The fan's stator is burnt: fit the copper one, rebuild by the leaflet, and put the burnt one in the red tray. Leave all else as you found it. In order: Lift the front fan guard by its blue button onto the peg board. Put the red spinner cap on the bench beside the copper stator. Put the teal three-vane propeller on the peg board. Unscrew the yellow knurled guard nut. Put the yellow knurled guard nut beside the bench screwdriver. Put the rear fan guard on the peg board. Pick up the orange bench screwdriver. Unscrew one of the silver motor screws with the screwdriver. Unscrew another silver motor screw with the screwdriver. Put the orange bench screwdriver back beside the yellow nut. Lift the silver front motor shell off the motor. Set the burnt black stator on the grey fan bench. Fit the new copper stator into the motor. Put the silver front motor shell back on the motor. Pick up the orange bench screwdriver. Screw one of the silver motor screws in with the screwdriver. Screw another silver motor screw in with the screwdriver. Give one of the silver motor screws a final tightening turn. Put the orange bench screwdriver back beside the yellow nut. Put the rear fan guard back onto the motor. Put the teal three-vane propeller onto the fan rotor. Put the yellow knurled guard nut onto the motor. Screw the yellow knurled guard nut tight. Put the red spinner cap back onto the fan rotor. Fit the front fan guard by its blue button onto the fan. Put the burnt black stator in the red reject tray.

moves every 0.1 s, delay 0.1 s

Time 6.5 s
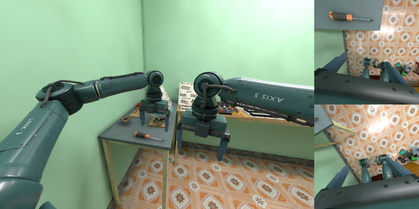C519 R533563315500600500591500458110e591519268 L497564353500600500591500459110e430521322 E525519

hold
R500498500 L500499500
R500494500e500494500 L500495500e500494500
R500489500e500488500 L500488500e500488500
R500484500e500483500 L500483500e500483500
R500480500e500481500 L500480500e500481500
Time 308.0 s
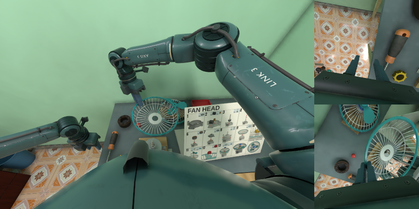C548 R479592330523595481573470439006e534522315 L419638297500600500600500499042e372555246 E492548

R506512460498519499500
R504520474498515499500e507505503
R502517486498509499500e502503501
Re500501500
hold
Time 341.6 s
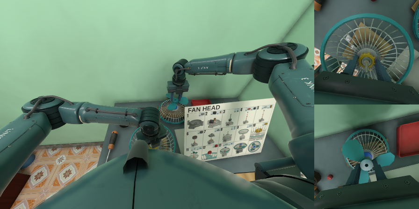C548 R527614362500600500600500508037e580532316 L495622295500600500594500533050e420559295 E492548

L500500499500560500500
L500500499500559500500
L500500499500558500500
L499501499500559500500e503485504
L499501499500559500500
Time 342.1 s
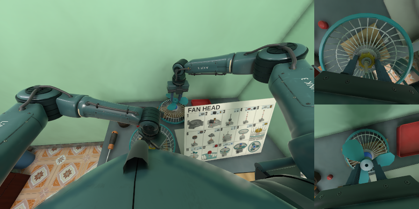C548 R527614362500600500600500508037e580532316 L495622295500600500563500422050e422549298 E492548

L499501499500558500500
L499501499500545500500
L499500499500533500500
L499500499500526500500
L499500500500524500500
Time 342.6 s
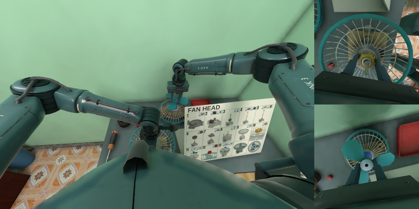C548 R527614362500600500600500508037e580532316 L495622295500600500486500401050e423546299 E492548

L499500500501524500500
L499500500501524500500e503494501
L499501500500524500500
L499501500501524500500
L499501500501525500500
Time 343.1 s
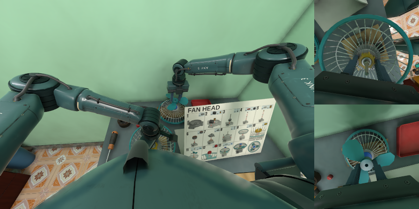C548 R527614362500600500600500508037e580532316 L495622295500600499439500421050e424543300 E492548

L499501500500524500500
L499501500500524500500
L499501500501524500500
L499501500501524500500
L499501500500525500500e503494501
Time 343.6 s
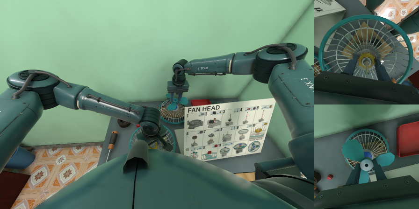C548 R527614362500600500600500508037e580532316 L495622295500600500410500456050e425541300 E492548

L499501500500524500500
L499501500500524500500
L499501500500525500500
L500501500500525500500
L500500500500500500500
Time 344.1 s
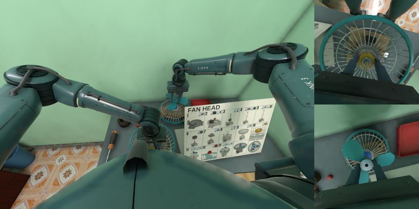C548 R527614362500600500600500508037e580532316 L495622295500600500400500500050e426539301 E492548

hold
hold
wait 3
L500500500500500500500
L500500500500503500500
L500500501500505500500
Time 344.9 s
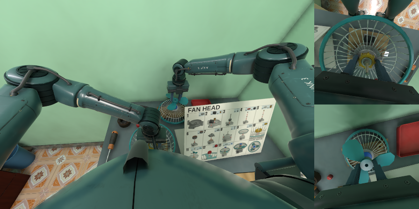C548 R527614362500600500600500508037e580532316 L495622295500600500400500497050e426539301 E492548

L500500500500506500500
L500500501500506500500
L500500501500507500500
L500500500501506500500
L500500500501505500500
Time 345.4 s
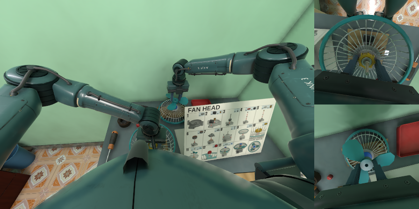C548 R527614362500600500600500508037e580532316 L495622295500600499400500505050e426539301 E492548

L500500500500505500500
hold
L500500500500504500500
L500500500500504500500
L500500499500504500500
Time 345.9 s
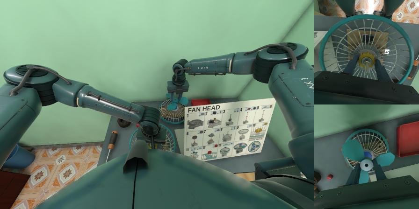C548 R527614362500600500600500508037e580532316 L495622295500600500400500508050e426539301 E492548

L500500499500505500500
hold
L500500500500504500500
L500500500500504500500
L500500500500504500500
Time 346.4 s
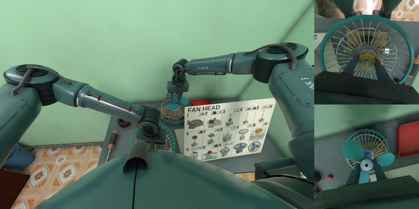C548 R527614362500600500600500508037e580532316 L495622295500600500401500512050e426539301 E492548

L500500500500505500500
L500500500500506500500
L500500500500506500500
L500500500500507500500
L500500500500507500500
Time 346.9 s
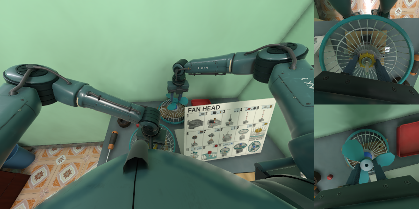C548 R527614362500600500600500508037e580532316 L495622295500600500402500519050e426538301 E492548

L500500500500506500500
hold
hold
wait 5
L500500500500501500510
L500500500500501500509
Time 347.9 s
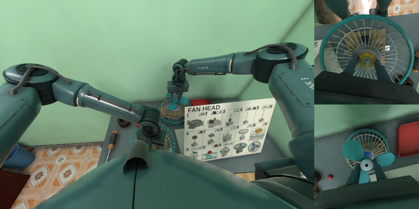C548 R527614362500600500600500508037e580532316 L495622295500600500403500526049e426538301 E492548

hold
hold
L500491500
L500476500
L499463500500499500500e494476498
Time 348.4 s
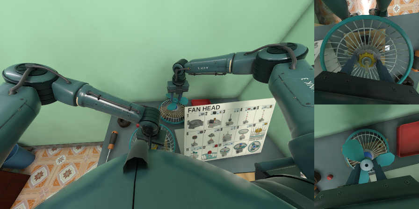C548 R527614362500600500600500508037e580532316 L495621295500600500404500527058e426537301 E492548

L499455501500497500500e494471497
L498460504500485500500e493476496
L494472509500465500500e491483495
L491486514499452500500e489490495
L489496519499448500500
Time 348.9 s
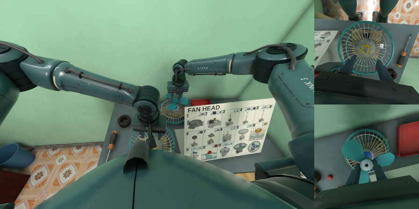C548 R527614362500600500600500508037e580532316 L494601297500600500400500500058e421525299 E492548

L488503520500449500500
L488507520500449500500
L488509520500448500500e493503498
L487510520500448500500e494502498
L487509520500448500500e494504498
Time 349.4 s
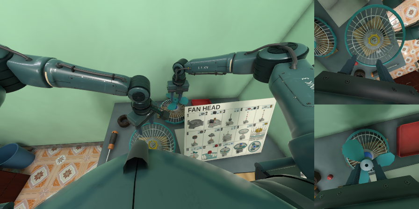C548 R527614362500600500600500508037e580532316 L486602309500600500453500411058e415525297 E492548

L488509519500448500500e494504498
L488509519500449500500
L488509520500448500500
L488509520500448500500
L488509520500448500500e499503500
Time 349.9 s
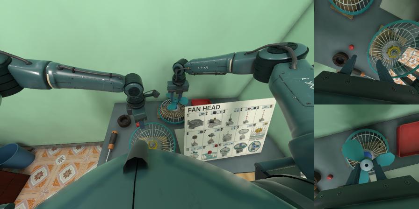C548 R527613362500600500600500508037e580532316 L480607318500600500540500408058e413528296 E492548

L488510520500448500500e499502500
L488509519500449500500e499504500
L488511518500448500500e499506500
L489514517500448500500e501508501
L492517514500449500500e503510502
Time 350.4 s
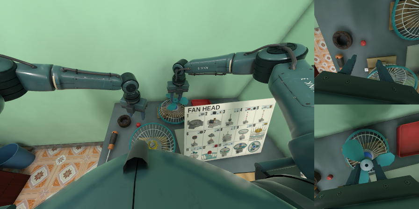C548 R527614362500600500600500508037e580532316 L473613330500600500600500493058e412531296 E492548

L494520512500448500500e502511501
L495523508500448500500e503512502
L497524505500448500500e505512502
L499524502501448500500
L500524500501449500500
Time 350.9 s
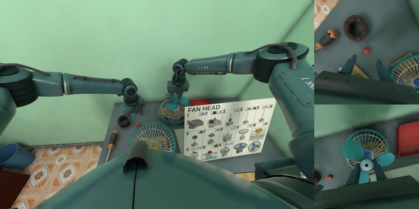C548 R527614362500600500600500508037e580532316 L470625335500600499560500580058e414538297 E492548

L500518500500460500500
L501509500500481500500
hold
hold
L500500500500500500500
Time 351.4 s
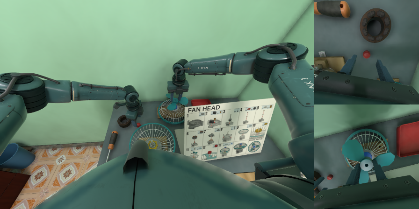C548 R527614362500600500600500508037e580532316 L470632335500600500518500598058e415542297 E492548

hold
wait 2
L500514500500500500486
L500527500e507514501
L500529500e507515500
L500523500e505513499
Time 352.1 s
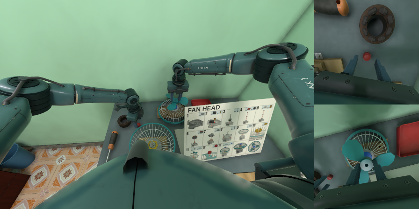C548 R527614362500600500600500508037e580531316 L470639335500600500518500598044e418547297 E492548

L500513500e504508500
hold
hold
hold
L500500500500501500460
L500501500500501500460
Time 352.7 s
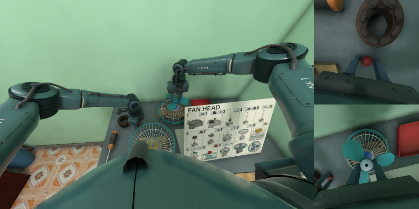C548 R527614362500600500600500508037e580532316 L470644335500600500518500598044e419549297 E492548

L500501500500500500460
L500500500500500500465
hold
hold
L500495500
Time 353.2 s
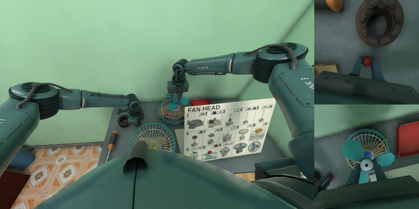C548 R527614362500600500600500508037e580532316 L470644335500600500519500598026e419549297 E492548

L500488500
L499481500
L499476500
L501480500
L500491500
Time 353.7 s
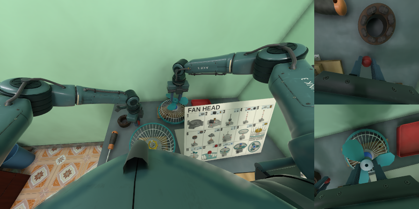C548 R527614362500600500600500508037e580532316 L470635335500600500519500598026e416544297 E492548

hold
L500500500
hold
R500493500 L496497500
R500482500 L487492502e489491496
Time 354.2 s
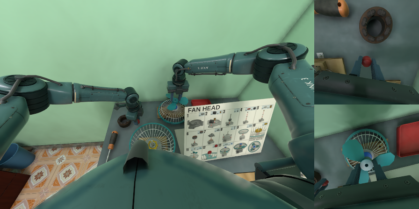C548 R527613362500600500600500508037e580531316 L469634335500600500519500598026e415543297 E492548

R498470496 L479487503e484487494
R494463489 L474484503
R489467479 L472483503
R484481466 L474485503
R480492458 L481489502
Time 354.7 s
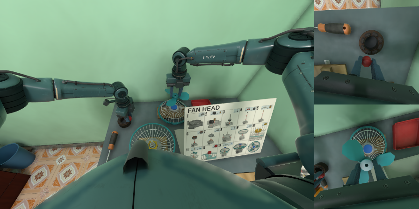C548 R523598353500600500600500508037e584522314 L456626337500600500519500598026e405538292 E492548

R478498456 L492495501
R477500456
R478500456e494491500 L500500500
R478500455e490490501
R478499455
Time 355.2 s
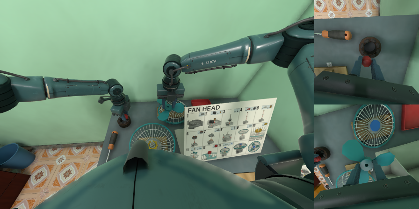C548 R511597328501600500600499508037e581517314 L453624337500600500519500598026e403537291 E492548

R478499456499500501500
R478500455
R478501455
R478501455e470493504
R480505460
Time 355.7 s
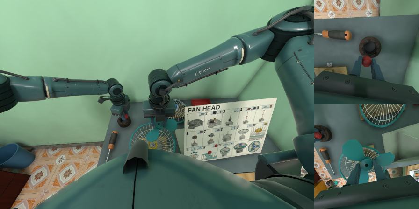C548 R501597306500600500600500508037e572516316 L453624337500600500519500598026e403536291 E492548

R486513470
R491514482
R497507493
hold
hold
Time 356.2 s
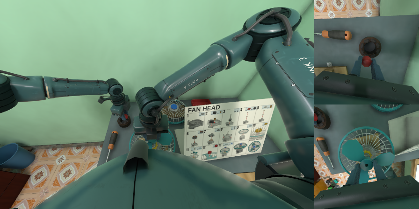C548 R496601294500600500600500508037e561516317 L453624337500600500519500598026e403537291 E492548

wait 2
R499501500
R498503500
R499505500
R500505500
R500505500
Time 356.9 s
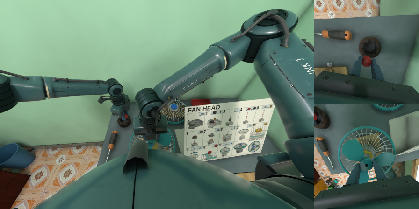C548 R495603294500600500600500508037e560517318 L453624337500600500519500598026e403537291 E492548

R500505500
R500505500
R500506500
R500506500
R500505500
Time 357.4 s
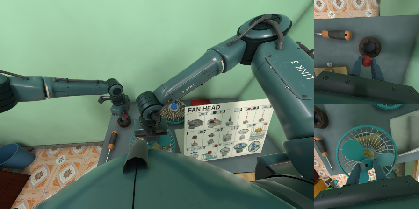C548 R495606294500600500600500508037e559519318 L453624337500600500519500598026e403537291 E492548

R500505500
R500505500
R500505500
R500505500
R500506500
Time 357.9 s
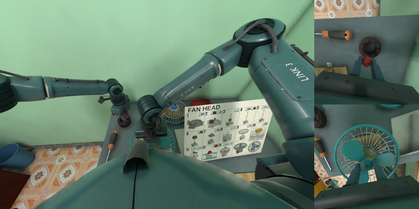C548 R495609294500600500600500508037e558521318 L453624337500600500519500598026e403537291 E492548

R500506500
R500505500
R500505500
R500504499
R500502499
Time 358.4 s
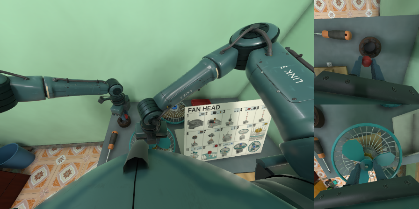C548 R495612294500600500600500508037e558523319 L453624337500600500519500598026e403537291 E492548

hold
hold
R500501500500500500523
hold
hold
hold
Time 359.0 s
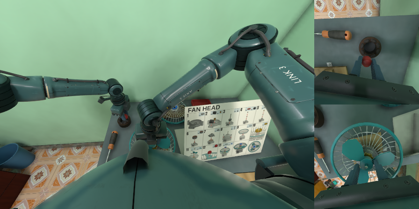C548 R495612294500600500600500508051e557523319 L453624337500600500519500598026e403537291 E492548

hold
hold
R500493500
R501479500
R503469506
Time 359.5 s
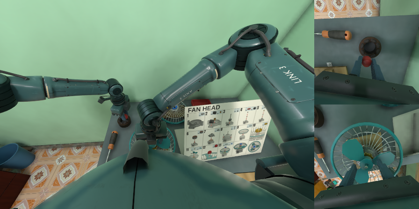C548 R495611294500600500600500508060e558523319 L453624337500600500519500598026e403537291 E492548

R508468518
R514478530
R519495539
R521508543 L501495499500502500500
R522513543e514507498 L502484498500507500500e498488499
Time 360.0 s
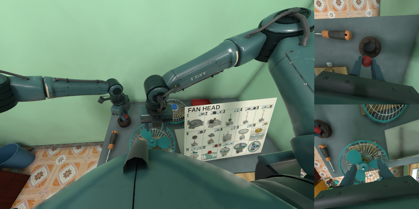C548 R501599306500600500600500508060e570517316 L453624337500600500519500598026e403537291 E492548

R522514544e519507497 L507476493500513500500
R522513544 L517474483500517500500
R523513544 L525478474500520500500
R522512544 L530485469500522500500e507487503
R521513543501500499500 L533491466499522500500e512490506
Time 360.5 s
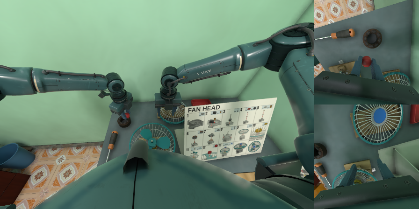C548 R513607333500600499600501508060e581524315 L462612328500600501547499588026e404528291 E492548

R522513544 L534492466499522500500e516493508
R522514544 L534492466500522500500
R521515543 L533491466500521500500
R517518536 L533492466499521500500
R512524526 L533492466499522500500
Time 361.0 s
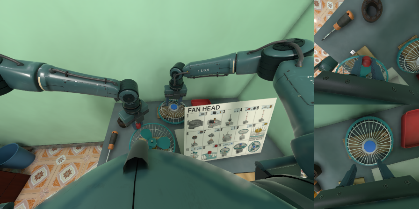C548 R524614355500600500600500508060e581530316 L479608311500600500576500565026e411526295 E492548

R506522514 L530493468500521500500e528495509
R502512505 L527494472500518500500e525493507
L519495480500512500500
L509498491500506500500
L502499498
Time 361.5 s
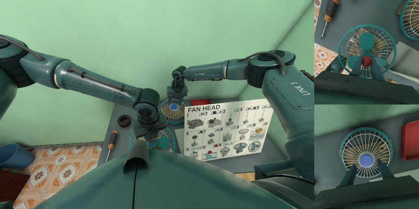C548 R527622362500600500600500508060e579536317 L495603295500600501594500533026e425522299 E492548

hold
hold
hold
L500501500
L499503501
L499505501
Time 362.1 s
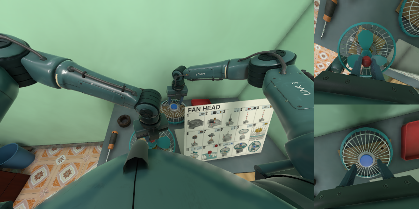C548 R527622362500600500600500508060e579536317 L495604295500600500594500533026e425523299 E492548

L499506500
L499505500
L500505500
L500505500
L500505500
